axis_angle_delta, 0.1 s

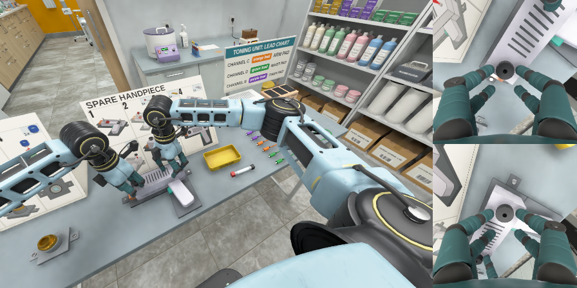R 485 -67 79, -4 7 -100, -88 -48 0, 31, tips 19 -23 131, 19 24 131, -19 23 131, -19 -23 131. L 482 69 75, 4 -7 -100, -83 -56 0, 30, tips 18 23 131, 19 -23 131, -19 -23 131, -19 23 131. Base. Camera 125 -39 533, 61 -34 -72, -49 -87 0

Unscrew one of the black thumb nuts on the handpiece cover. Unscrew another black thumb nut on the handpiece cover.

right position: 1.1 0.2 0.0; rotation: 0.02 0.01 -1.00 37.0; gripper: 3.1; thumb: 0.0 0.0 0.0; index: 0.0 0.0 0.0; middle: 0.0 0.0 0.0; ring: 0.0 0.0 0.0
left position: 1.1 0.4 0.0; rotation: -0.03 -0.02 -1.00 36.5; gripper: 3.0; thumb: 0.0 0.0 0.0; index: 0.0 0.0 0.0; middle: 0.0 0.0 0.0; ring: 0.0 0.0 0.0
base: 0.0 0.0 0.0
